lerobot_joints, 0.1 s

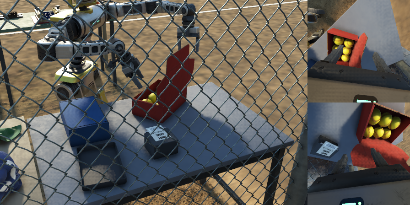R joints 100 72 -102 117 86 -57 31, 464 -256 250, 41 29 -87, -29 94 17, 70. L joints 98 18 -91 53 97 -89 -60, 598 127 295, 8 -10 -99, 99 -9 9, 90. Torso joints 459. Base. Camera 1006 -1621 926, -29 83 -47, 94 33 0
{"right_j1.pos": 100.0, "right_j2.pos": 72.3, "right_j3.pos": -101.8, "right_j4.pos": 116.5, "right_j5.pos": 86.5, "right_j6.pos": -57.2, "right_j7.pos": 30.7, "right_grip.pos": 64, "left_j1.pos": 97.9, "left_j2.pos": 18.2, "left_j3.pos": -91.1, "left_j4.pos": 53.1, "left_j5.pos": 97.4, "left_j6.pos": -88.7, "left_j7.pos": -60.4, "left_grip.pos": 81, "t1.pos": 458.8, "forward.pos": 0.0, "left.pos": 0.0, "turn_left.pos": 0.0}

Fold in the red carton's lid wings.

{"right_j1.pos": 96.8, "right_j2.pos": 75.6, "right_j3.pos": -99.6, "right_j4.pos": 110.6, "right_j5.pos": 98.0, "right_j6.pos": -51.3, "right_j7.pos": 0.5, "right_grip.pos": 69, "left_j1.pos": 97.9, "left_j2.pos": 18.2, "left_j3.pos": -91.1, "left_j4.pos": 53.1, "left_j5.pos": 97.4, "left_j6.pos": -88.7, "left_j7.pos": -60.3, "left_grip.pos": 81, "t1.pos": 458.8, "forward.pos": 0.1, "left.pos": 0.0, "turn_left.pos": 0.0}
